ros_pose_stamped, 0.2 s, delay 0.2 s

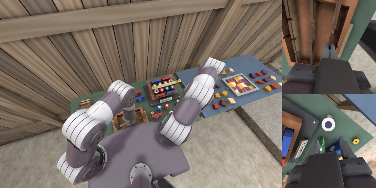R 312 -541 100, 0 0 -100, -72 -69 0, 57. L 230 -18 68, 0 0 -100, -100 0 0, 5. Base. Camera 7 -24 904, 50 -16 -85, -31 -95 0
right_pose: {position: {x: 0.3123, y: -0.5405, z: 0.0998}, orientation: {x: 0.919, y: -0.394, z: 0.001, w: 0.001}}
right_gripper: {position: 0.0574}
left_pose: {position: {x: 0.2297, y: -0.0183, z: 0.0676}, orientation: {x: -0.708, y: 0.706, z: 0.000, w: 0.000}}
left_gripper: {position: 0.0053}
base: {forward: 0.0000, left: 0.0000, turn_left: 0.000}

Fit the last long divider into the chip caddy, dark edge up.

right_pose: {position: {x: 0.3122, y: -0.5405, z: 0.0999}, orientation: {x: 0.919, y: -0.394, z: 0.001, w: 0.001}}
left_pose: {position: {x: 0.2299, y: -0.0184, z: 0.0572}, orientation: {x: -0.708, y: 0.707, z: 0.000, w: 0.000}}
left_gripper: {position: 0.0000}
base: {forward: -0.0001, left: -0.0001, turn_left: 0.000}
